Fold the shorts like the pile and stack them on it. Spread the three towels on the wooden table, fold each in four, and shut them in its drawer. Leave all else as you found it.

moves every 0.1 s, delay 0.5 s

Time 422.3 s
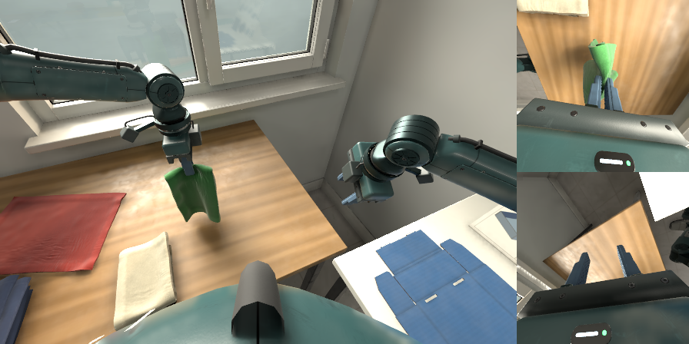C546 R551603334489593534502534406050e619563275 L457599346499600504478496597008e404519299 E500546

hold
hold
hold
hold
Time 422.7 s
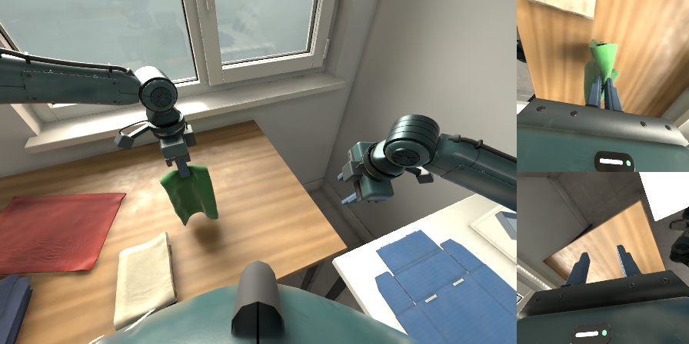C546 R551603334489593534502534406050e619563275 L455600345499600504463495593008e402520297 E500546

hold
hold
L500500500501499500500
hold
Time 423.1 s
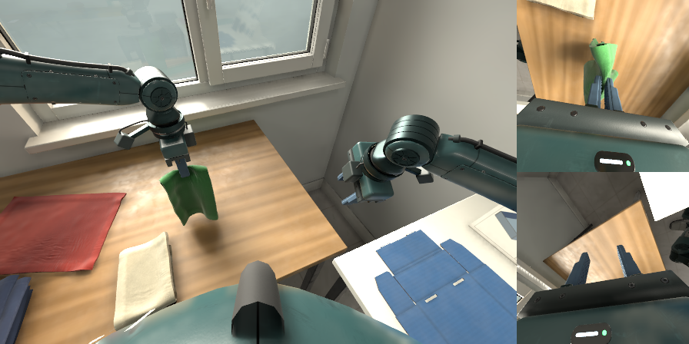C546 R551603334489593534502534406050e619563275 L455600345499600504463496593008e402520297 E500546

L500502500
L501506499501499501500
L502511497502499502500
L502514495503499502500e503500502
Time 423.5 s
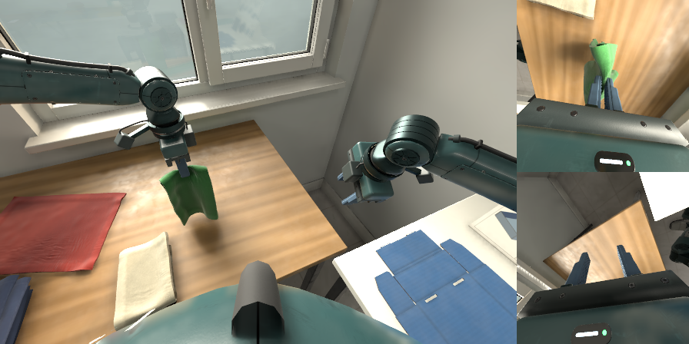C546 R551603334489593534502534406050e619563275 L455600345499600504463495593008e402520297 E500546

L503514493504499501500
L504513491505500502500
L505513487506500502500
L507512484506500502500e499506501
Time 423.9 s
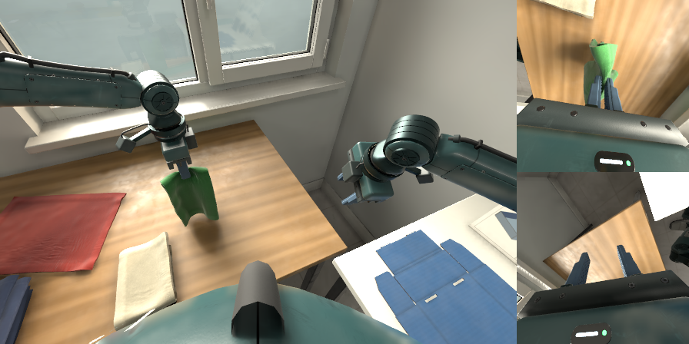C546 R551603334489593534502534406050e619563275 L455602345498600506462493592008e402520297 E500546

L507510482506500503500e497510501
L508511482507500503500e502506503
L508512482507500503500
L507512483507500503500
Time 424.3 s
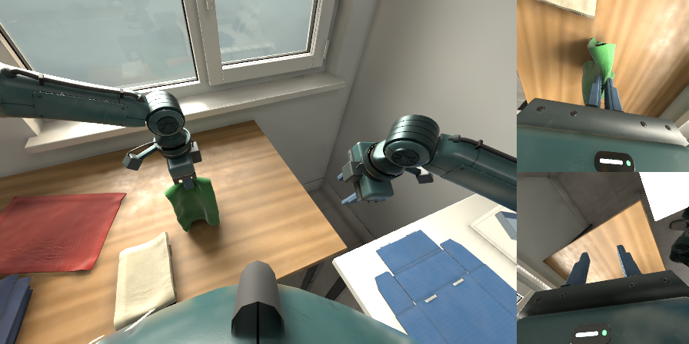C546 R551603334489593534502534406050e619563275 L456608341495599513462486592008e403520298 E500546

L506513485507500503500
L506514485507500503500e507517507
L506514485507500503500e507521507
L506514485508500503500e511518508
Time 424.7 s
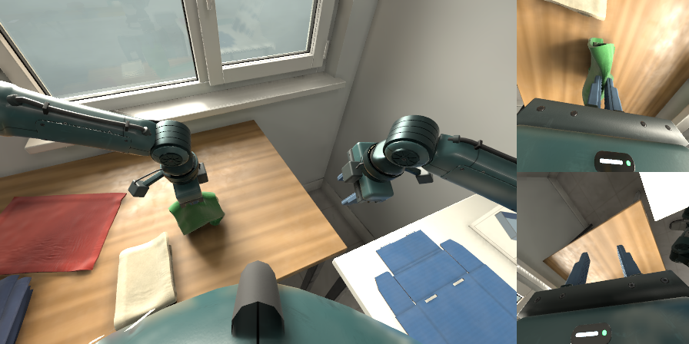C546 R551603334489593534502534406050e619563275 L460614333491597522463476590008e403523299 E500546

L506515486508500503500e515516509
L506514486508500503500e518516509
L506514486507500503500e517518508
Re500499502 L506514486507500503500e519519508
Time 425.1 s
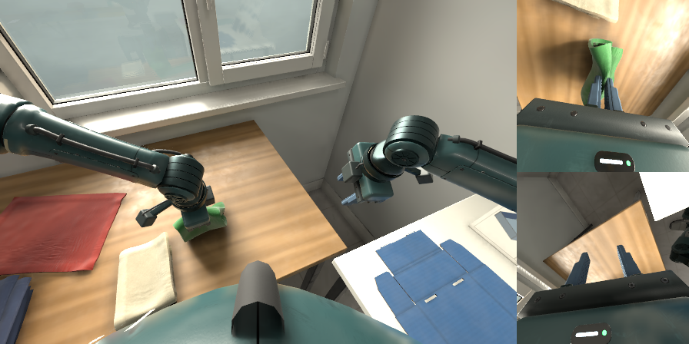C546 R551603334489593534502534406050e619564275 L462620326487594532464465587008e406528302 E500546

L506512486507500503500e517522506
L505511487507500503500e513527503
L505513487507500503500e512529502
L505512488507500503500e516525502
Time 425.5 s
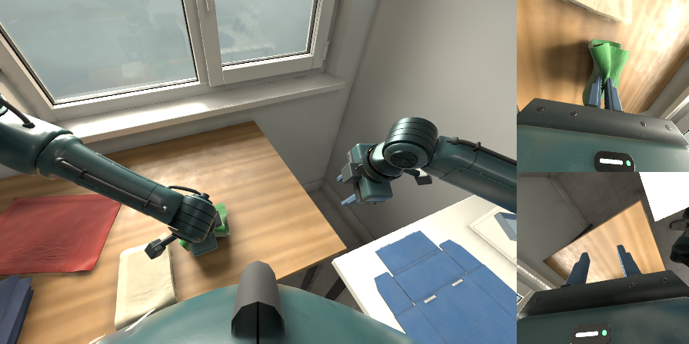C546 R551603334489593534502534406050e619563274 L465626320483589543466454582008e412535305 E500546

L505512488507500503500
L505512488506500503500
L505511488506500503500
L504510488506499502500
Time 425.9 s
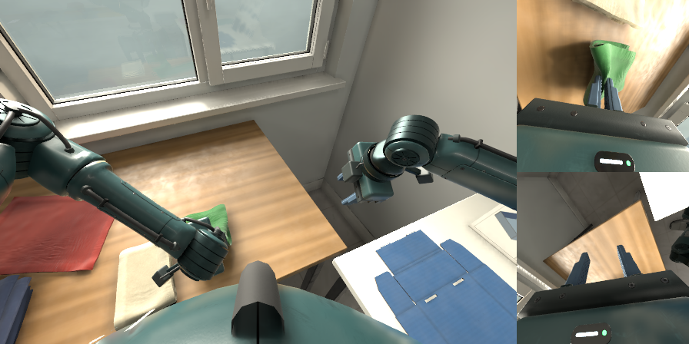C546 R551603334489593534502535406050e619563275 L468631314479583552469444577008e419545308 E500546

L504511489506499502500
L505511489506500503500
L504508491
L502504495502500501500
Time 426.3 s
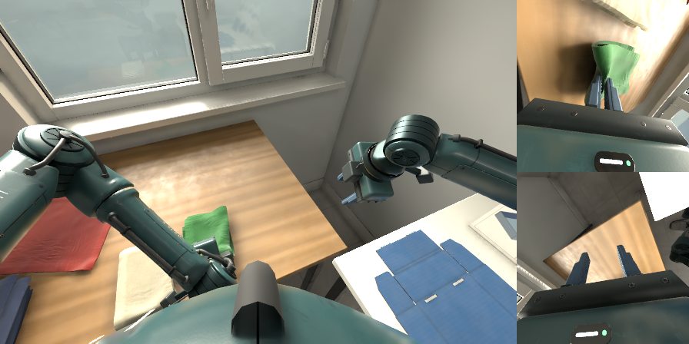C546 R551603334489593534502534406050e619563275 L470637309476576560471436571008e427555308 E500546

L500501499
hold
hold
hold
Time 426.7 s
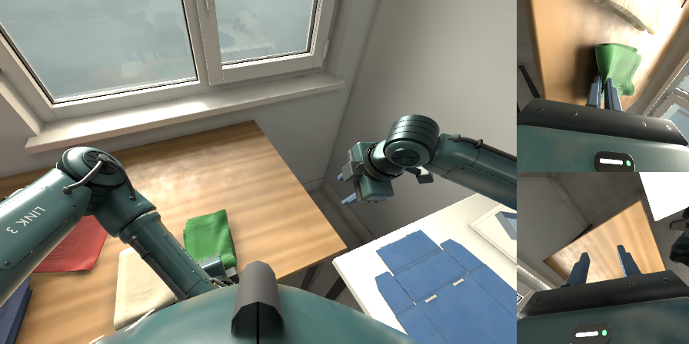C546 R551603334489593534502534406050e619563275 L472641304473570566473429565008e434564307 E500546

hold
L499500500
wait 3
L498496504500500500515
L497492507499501500530
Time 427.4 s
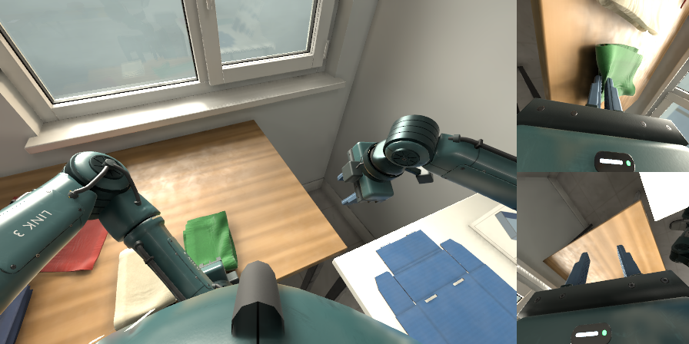C546 R551603334489593534502534406050e619563275 L472642303472569567473428564008e436566307 E500546

L498492506
L499495504
L499498502
hold
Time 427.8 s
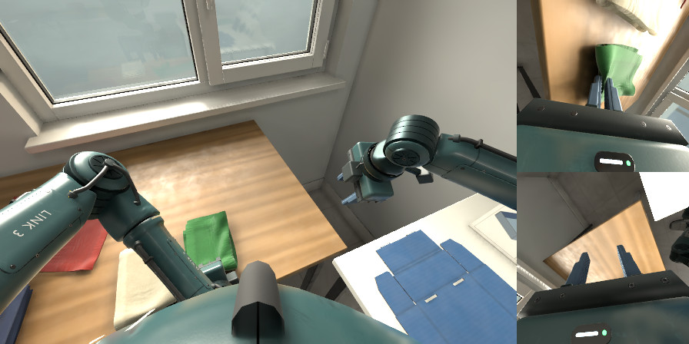C546 R551603334489593534502534406050e619563275 L472642303473569566473428564008e436566307 E500546

hold
L500499499
L503498493
L506498486e511506499
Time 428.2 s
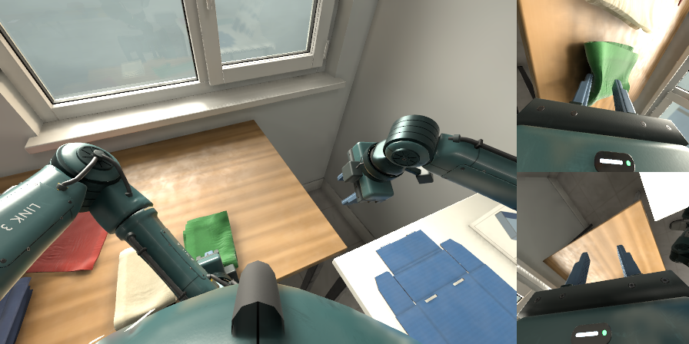C546 R551603334489593534502534406050e619563275 L471639306473570566474429565038e433563308 E500546

L507496483e513506499
L507494484499500500504
L504492491495500496500
L500489499490501493500
L496484505488501492500
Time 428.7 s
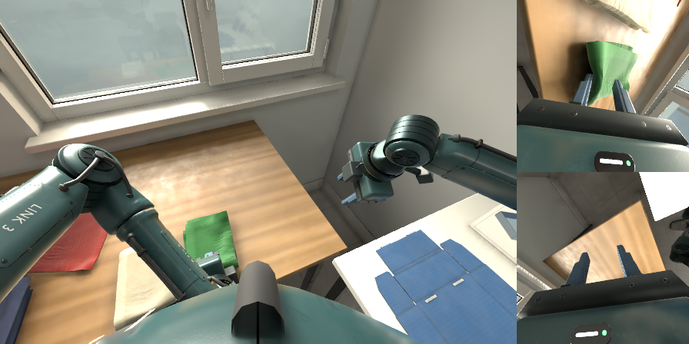C546 R551603334489593534502534406050e619563275 L472638304473570566474429565038e434563307 E500546

L495480507488501492500
L494478509488502492500
L492477510488502492500e456462492
L490479510488501492503
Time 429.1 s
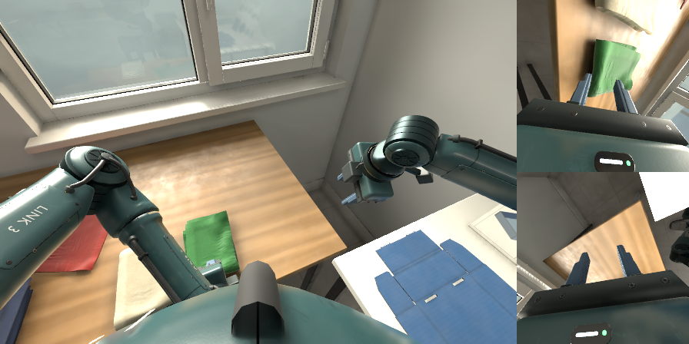C546 R551603334489593534502534406050e619563275 L474635298476575562471433569042e436564307 E500546

L490482510488502492500
L489485511491503495500
L486487510494504498500
L481488510495505499500
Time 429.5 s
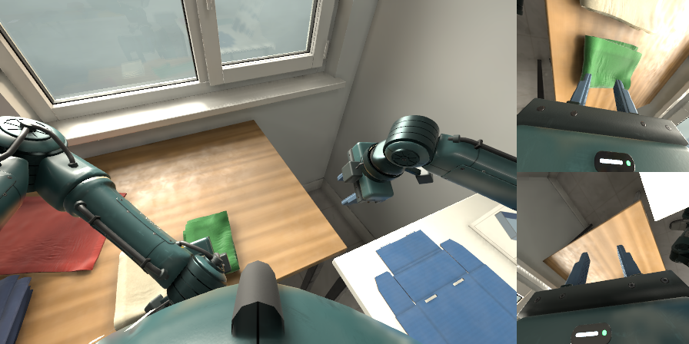C546 R551603334489593534502534406050e619563275 L471626302487587547466451581042e419551307 E500546

L477489510496505500500
L474490509496505500504
L471490509495506500500
L468491509495506500500e472488468
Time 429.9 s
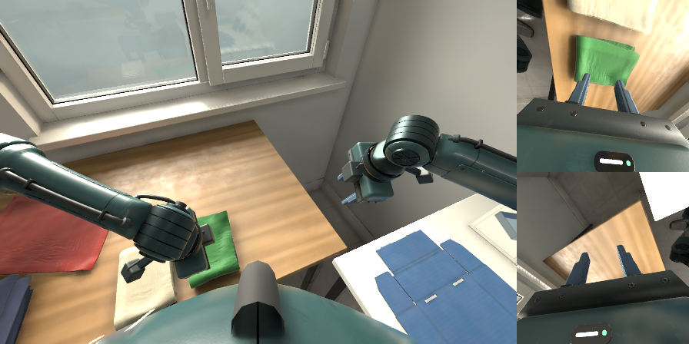C546 R551603334489593534502535406050e620563275 L467619306497594533465468588045e402538300 E500546

L465493509495505500500e475496467
L463494509495505500500e474502464
L465496508496505499500e480508467
L478498505498503500505e488506480
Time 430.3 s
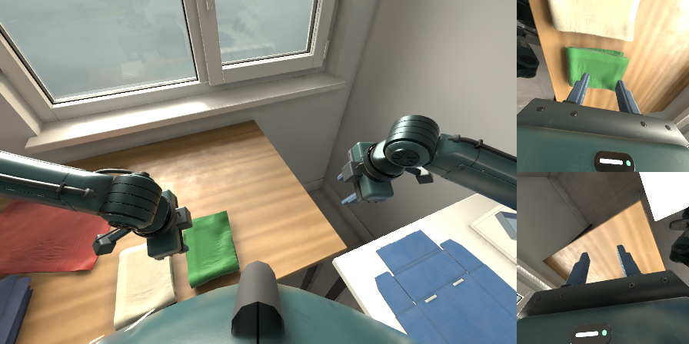C546 R551603334489593534502534406050e619563275 L456614310500596526472475593049e389532290 E500546

hold
hold
L500500500500500500497
hold
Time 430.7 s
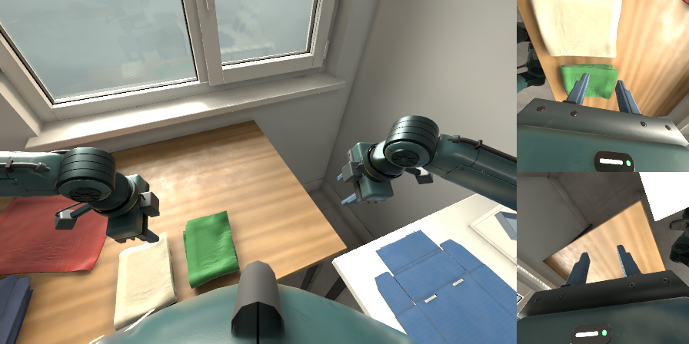C546 R551603334489593534502534406050e619563275 L441611314504598519479482596049e377530275 E500546

hold
hold
hold
B499502501
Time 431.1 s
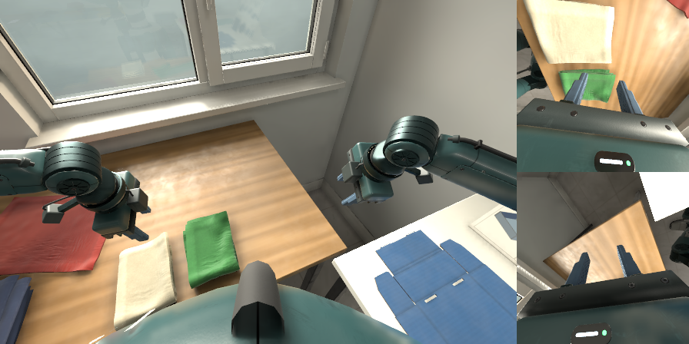C546 R551603334489593534502534406050e619563275 L437611315504598518481483597054e374532269 E500546

B498506501
L500500500 B497509502
B496513503
B495516504
B494519504
B493522505
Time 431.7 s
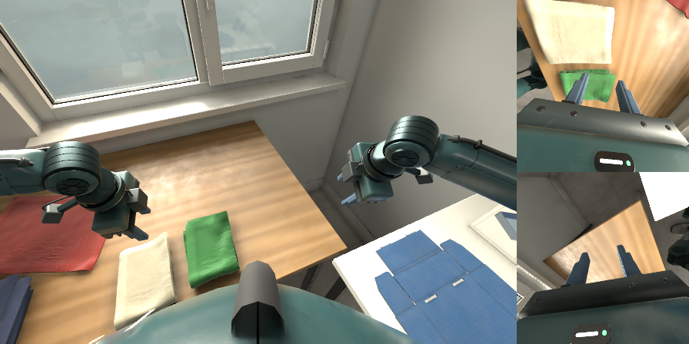C546 R551603334489593534502534406050e619563275 L437610315504598518481483597051e374532269 E500546

B493525506
B492528506
B491531507
B490533508
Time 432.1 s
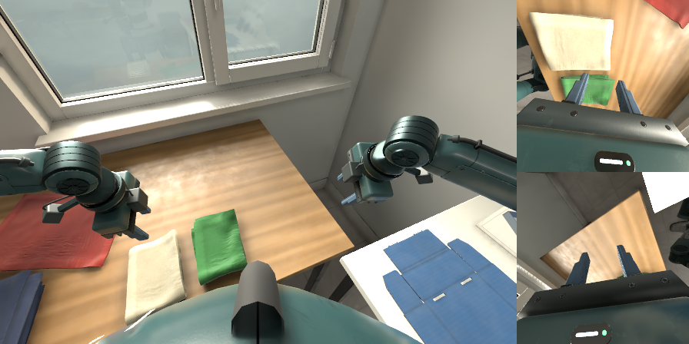C546 R551603334489593534502534406050e619563275 L437610315504598518481483597051e374532269 E500546

B489534508
B488535508
B488536508
B489537508
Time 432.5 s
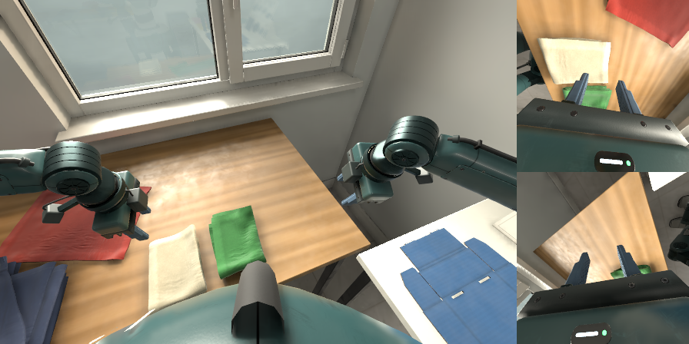C546 R551603334489593534502534406050e619563275 L438610315504598518481483597051e374532269 E500546

B489538509
B488538509
B488538508
B488537508
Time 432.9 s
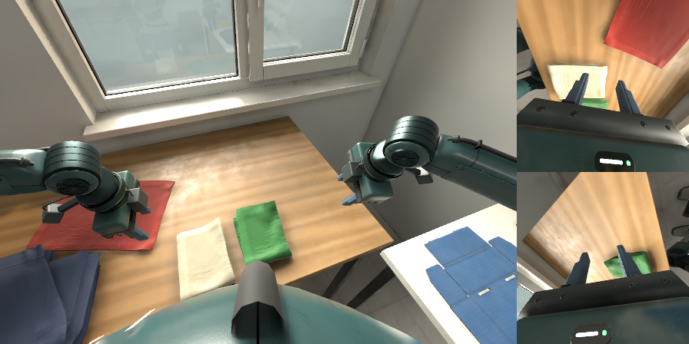C546 R551603334489593534502534406050e619563275 L438610315504598518481483597051e374532269 E500546

B489536508
B490534508
B490532508
B490530507
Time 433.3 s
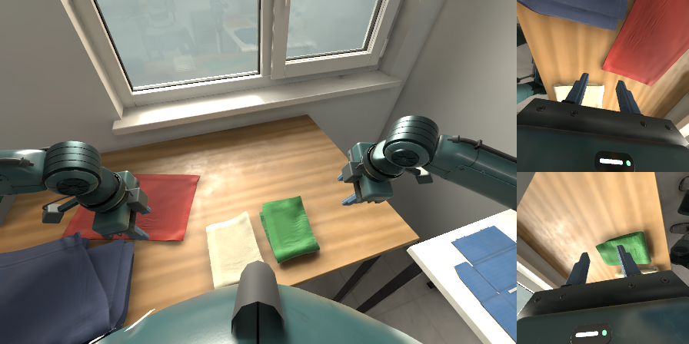C546 R551603334489593534502534406050e619563275 L438611315504598518481483597051e374532269 E500546

B491528506
B492526506
B493523506
B494520505
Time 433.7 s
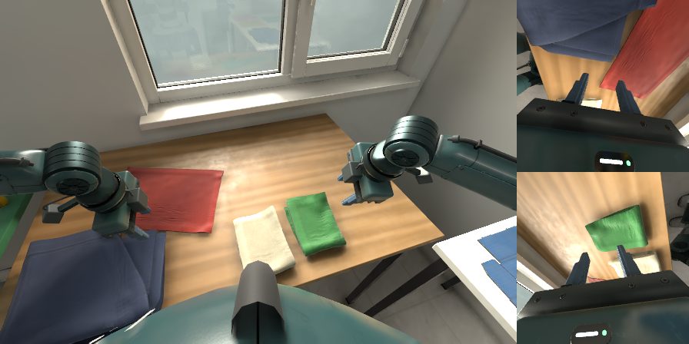C546 R551603334489593534502535406050e620563275 L438611315504598518481483597051e374532269 E500546

B495517503
B496514503
B497510502
B498506501
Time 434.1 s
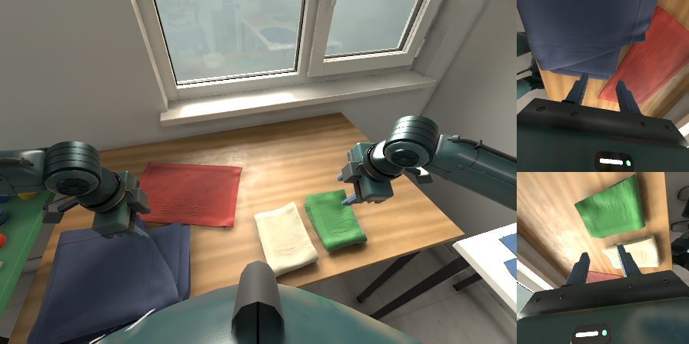C546 R551603334489593534502535406050e620563275 L438611315504598518481483597051e374532269 E500546

hold
hold
hold
hold
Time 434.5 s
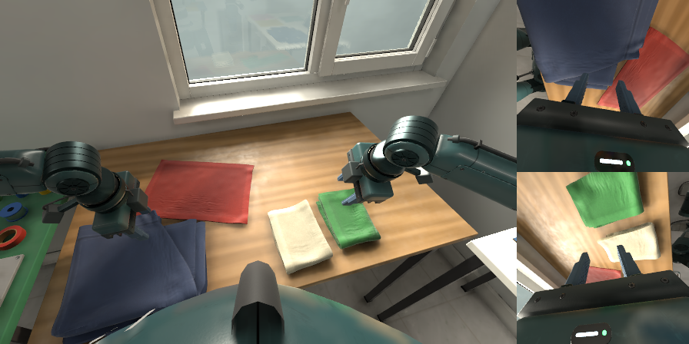C546 R551603334489593534502535406050e620563275 L438611315504598518481483597051e374532269 E500546

hold
R490502505499500501500 L498501509499501500500
R480505511497501502500 L495503519499502500500
R471508517495501503500 L492505528498504501500
